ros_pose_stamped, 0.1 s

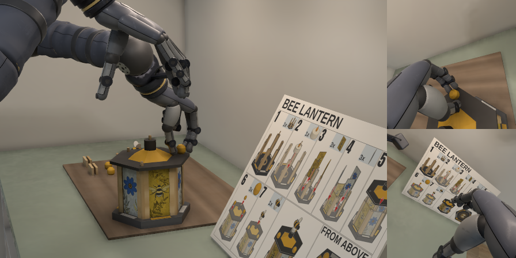R 554 -280 314, 0 0 -100, 100 0 0, 96, tips 15 -12 123, 21 106 124, 4 106 125, -13 107 122, -28 104 102. L 685 17 144, 0 1 -100, -85 -52 -1, 20, tips 14 -29 124, 23 -64 125, 7 -63 125, -10 -43 56, -22 -42 51. Camera 386 -1223 470, 25 94 -22, 97 -26 -1
right_pose: {position: {x: 0.5542, y: -0.2795, z: 0.3141}, orientation: {x: -0.707, y: -0.707, z: 0.000, w: 0.000}}
right_gripper: {position: 0.0960}
right_thumb: {thumb_x: 0.0149, thumb_y: -0.0120, thumb_z: 0.1231}
right_index: {index_x: 0.0211, index_y: 0.1056, index_z: 0.1242}
right_middle: {middle_x: 0.0039, middle_y: 0.1063, middle_z: 0.1253}
right_ring: {ring_x: -0.0125, ring_y: 0.1067, ring_z: 0.1216}
right_little: {little_x: -0.0282, little_y: 0.1043, little_z: 0.1022}
left_pose: {position: {x: 0.6847, y: 0.0175, z: 0.1436}, orientation: {x: -0.872, y: 0.489, z: 0.001, w: 0.004}}
left_gripper: {position: 0.0202}
left_thumb: {thumb_x: 0.0141, thumb_y: -0.0286, thumb_z: 0.1238}
left_index: {index_x: 0.0231, index_y: -0.0644, index_z: 0.1250}
left_middle: {middle_x: 0.0066, middle_y: -0.0631, middle_z: 0.1248}
left_ring: {ring_x: -0.0101, ring_y: -0.0434, ring_z: 0.0558}
left_little: {little_x: -0.0219, little_y: -0.0419, little_z: 0.0510}

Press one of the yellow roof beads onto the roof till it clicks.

right_pose: {position: {x: 0.5543, y: -0.2793, z: 0.3142}, orientation: {x: -0.707, y: -0.707, z: 0.000, w: 0.000}}
left_pose: {position: {x: 0.6849, y: 0.0173, z: 0.1494}, orientation: {x: -0.872, y: 0.489, z: 0.000, w: 0.004}}
left_gripper: {position: 0.0207}
left_thumb: {thumb_x: 0.0151, thumb_y: -0.0286, thumb_z: 0.1238}
left_index: {index_x: 0.0231, index_y: -0.0646, index_z: 0.1251}
left_middle: {middle_x: 0.0066, middle_y: -0.0651, middle_z: 0.1248}
left_ring: {ring_x: -0.0100, ring_y: -0.0430, ring_z: 0.0560}
left_little: {little_x: -0.0212, little_y: -0.0410, little_z: 0.0517}
